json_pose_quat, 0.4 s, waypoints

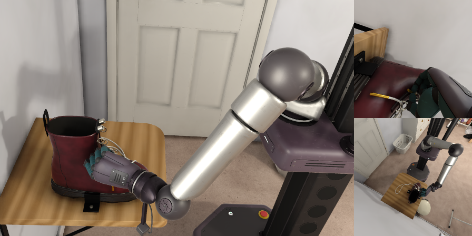R 600 162 137, 31 -92 -23, 92 24 30, 0, tips 18 36 106, 19 52 107, 6 43 68, -10 41 60, -21 40 54. Base. Camera 506 815 748, -10 -80 -59, -99 5 11
{"arm": {"position": [0.600, 0.162, 0.137], "rotation": [0.555, 0.551, 0.558, -0.279], "gripper": 0.000, "thumb": [0.018, 0.036, 0.106], "index": [0.019, 0.052, 0.107], "middle": [0.006, 0.043, 0.068], "ring": [-0.010, 0.041, 0.060], "little": [-0.021, 0.040, 0.054]}, "base": [0.000, 0.000, 0.000]}

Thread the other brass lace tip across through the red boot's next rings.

{"arm": {"position": [0.598, 0.166, 0.128], "rotation": [0.512, 0.511, 0.609, -0.326], "thumb": [0.018, 0.038, 0.105], "index": [0.019, 0.050, 0.106], "little": [-0.020, 0.040, 0.054]}}
